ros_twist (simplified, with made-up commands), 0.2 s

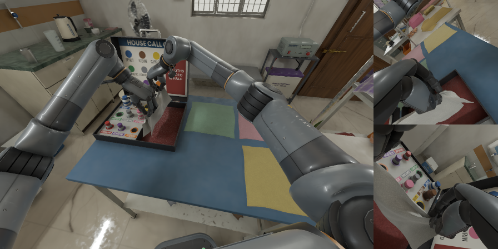R 734 -4 164, 23 -10 -97, 35 93 -1, 0, tips 18 42 121, 24 57 124, 6 54 122, -14 43 56. L 569 58 163, -1 0 -100, 36 93 0, 0, tips 16 -41 122, 24 -58 124, 6 -56 123, -14 -43 56. Base. Head -11 46. Camera 129 -16 521, 68 -14 -72, -20 -98 0

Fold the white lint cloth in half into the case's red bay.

right_twist: {linear: {x: 0.000, y: 0.000, z: 0.000}, angular: {x: 0.00, y: 0.00, z: 0.00}}
right_gripper: {position: 0.000}
right_thumb: {thumb_x: 0.000, thumb_y: 0.000, thumb_z: 0.000}
right_index: {index_x: 0.000, index_y: 0.000, index_z: 0.000}
right_middle: {middle_x: 0.000, middle_y: 0.000, middle_z: 0.000}
right_ring: {ring_x: 0.000, ring_y: 0.000, ring_z: 0.000}
left_twist: {linear: {x: 0.000, y: 0.000, z: 0.000}, angular: {x: 0.00, y: 0.00, z: 0.00}}
left_gripper: {position: 0.000}
left_thumb: {thumb_x: 0.000, thumb_y: 0.000, thumb_z: 0.000}
left_index: {index_x: 0.000, index_y: 0.000, index_z: 0.000}
left_middle: {middle_x: 0.000, middle_y: 0.000, middle_z: 0.000}
left_ring: {ring_x: 0.000, ring_y: 0.000, ring_z: 0.000}
cmd_vel: {linear: {x: 0.000, y: 0.000}, angular: {z: 0.00}}
head: {pan: 0.00, tilt: 0.00}
